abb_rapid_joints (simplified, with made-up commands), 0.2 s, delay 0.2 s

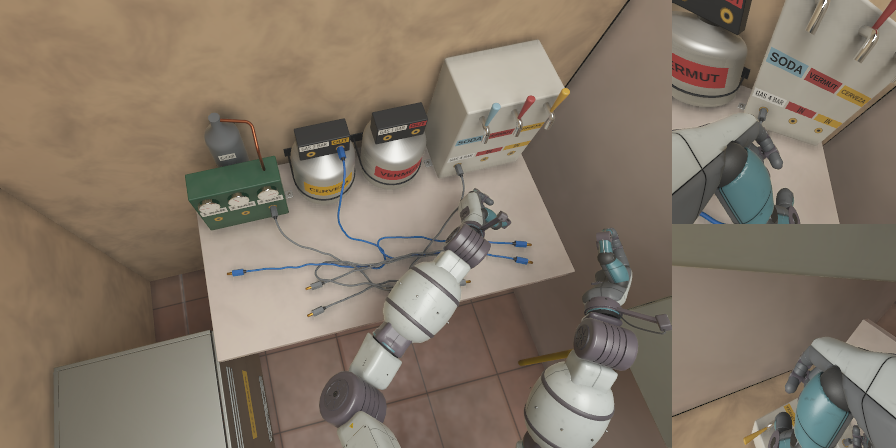R joints 17 -24 -5 126 -31 -57 139, 697 -123 358, 95 19 25, 31 -61 -73, 17, tips 24 32 133, 25 85 136, 9 54 93. L joints 46 24 -40 88 30 -53 95, 832 21 115, 26 -78 -57, -83 -48 28, 17, tips 25 -32 134, 26 -85 135, 9 -54 93. Torso joints 560. Base. Camera 311 420 1243, 36 3 -93, 9 -100 0
T_ROB_R: MoveAbsJ [17.4,-23.7,-5.2,125.9,-31.1,-56.9,138.8], v10, fine, tool0;
T_ROB_R: g_MoveTo 16.9;
T_ROB_R: Set_thumb [24.4,32.0,133.1];
T_ROB_R: Set_index [25.4,84.7,135.6];
T_ROB_R: Set_middle [8.6,54.0,93.2];
T_ROB_L: MoveAbsJ [45.7,23.9,-39.8,88.2,30.2,-52.9,94.5], v10, fine, tool0;
T_ROB_L: g_MoveTo 17.1;
T_ROB_L: Set_thumb [24.6,-31.8,133.5];
T_ROB_L: Set_index [25.6,-84.6,134.8];
T_ROB_L: Set_middle [8.6,-54.2,93.2];
Set_torso [560.4];
Set_base [0.0,0.0,0.0];

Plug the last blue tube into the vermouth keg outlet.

T_ROB_R: g_MoveTo 17.0;
T_ROB_R: Set_index [25.2,85.0,135.7];
T_ROB_R: Set_middle [8.6,54.0,92.4];
T_ROB_L: MoveAbsJ [48.7,27.1,-46.8,86.8,41.0,-45.1,76.7], v150, fine, tool0;
T_ROB_L: g_MoveTo 17.7;
T_ROB_L: Set_thumb [24.9,-31.0,133.4];
T_ROB_L: Set_index [25.5,-85.3,134.7];
T_ROB_L: Set_middle [8.6,-54.0,93.5];
Set_base [0.1,0.0,0.0];
